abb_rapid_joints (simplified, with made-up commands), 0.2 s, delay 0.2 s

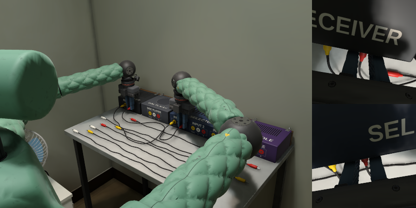R joints 91 -7 -89 61 -90 91 -121, 832 317 817, -1 0 -100, 15 -99 0, 17. L joints 78 70 -72 86 85 -96 23, 781 655 817, 0 0 -100, 15 -99 0, 17. Torso joints 472. Base. Camera 17 -521 1431, 57 72 -40, 77 -64 -5
T_ROB_R: MoveAbsJ [90.7,-7.2,-89.5,60.8,-89.7,90.5,-120.6], v10, fine, tool0;
T_ROB_R: g_MoveTo 16.7;
T_ROB_L: MoveAbsJ [77.7,70.5,-72.0,86.4,84.8,-95.7,23.4], v10, fine, tool0;
T_ROB_L: g_MoveTo 16.7;
Set_torso [472.4];
Set_base [0.0,0.0,0.0];

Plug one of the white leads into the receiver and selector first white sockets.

T_ROB_R: MoveAbsJ [92.0,-6.0,-88.7,63.6,-88.8,91.7,-115.4], v150, fine, tool0;
T_ROB_L: MoveAbsJ [78.4,71.4,-71.0,88.0,85.4,-97.5,27.1], v100, fine, tool0;
Set_base [-0.2,0.0,0.0];
